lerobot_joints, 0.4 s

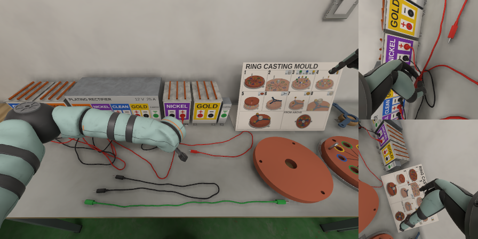R joints 112 111 -73 111 122 -87 28, 471 -410 343, 11 -27 -96, 93 36 0, 61, tips 13 -11 103, 13 89 104, 5 37 63. L joints 91 38 -83 112 82 -115 105, 502 66 60, 7 45 -89, -95 31 8, 0, tips 16 -30 89, 15 -49 91, 5 -38 53. Torso joints 187. Base. Head 0 34. Camera 184 -2 507, 70 0 -72, 0 -100 0
{"right_j1.pos": 111.7, "right_j2.pos": 110.6, "right_j3.pos": -73.1, "right_j4.pos": 111.4, "right_j5.pos": 122.1, "right_j6.pos": -86.6, "right_j7.pos": 27.7, "right_grip.pos": 75, "right_thumb_x.pos": 12.8, "right_thumb_y.pos": -10.6, "right_thumb_z.pos": 103.2, "right_index_x.pos": 13.0, "right_index_y.pos": 88.9, "right_index_z.pos": 103.9, "right_middle_x.pos": 5.0, "right_middle_y.pos": 36.8, "right_middle_z.pos": 62.5, "left_j1.pos": 91.4, "left_j2.pos": 38.4, "left_j3.pos": -83.2, "left_j4.pos": 111.7, "left_j5.pos": 81.7, "left_j6.pos": -114.7, "left_j7.pos": 104.8, "left_grip.pos": 1, "left_thumb_x.pos": 15.5, "left_thumb_y.pos": -30.4, "left_thumb_z.pos": 89.4, "left_index_x.pos": 15.3, "left_index_y.pos": -48.6, "left_index_z.pos": 91.4, "left_middle_x.pos": 5.3, "left_middle_y.pos": -38.2, "left_middle_z.pos": 52.6, "t1.pos": 187.2, "forward.pos": 0.0, "left.pos": 0.0, "turn_left.pos": 0.0, "pan.pos": 0.0, "tilt.pos": 34.4}

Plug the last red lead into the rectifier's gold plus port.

{"right_j1.pos": 111.6, "right_j2.pos": 110.6, "right_j3.pos": -73.1, "right_j4.pos": 111.3, "right_j5.pos": 122.1, "right_j6.pos": -86.6, "right_j7.pos": 27.6, "right_grip.pos": 75, "right_thumb_x.pos": 12.6, "right_thumb_y.pos": -10.3, "right_thumb_z.pos": 103.3, "right_index_x.pos": 13.4, "right_index_y.pos": 89.0, "right_index_z.pos": 104.2, "right_middle_x.pos": 4.8, "right_middle_y.pos": 36.4, "right_middle_z.pos": 63.2, "left_j1.pos": 83.3, "left_j2.pos": 54.8, "left_j3.pos": -76.8, "left_j4.pos": 118.0, "left_j5.pos": 67.9, "left_j6.pos": -85.4, "left_j7.pos": 58.6, "left_grip.pos": 0, "left_thumb_x.pos": 18.9, "left_thumb_y.pos": -54.1, "left_thumb_z.pos": 71.6, "left_index_x.pos": 21.3, "left_index_y.pos": -25.6, "left_index_z.pos": 71.5, "left_middle_x.pos": 5.4, "left_middle_y.pos": -38.2, "left_middle_z.pos": 52.7, "t1.pos": 187.3, "forward.pos": 0.1, "left.pos": 0.0, "turn_left.pos": 0.0, "pan.pos": 0.1, "tilt.pos": 34.4}
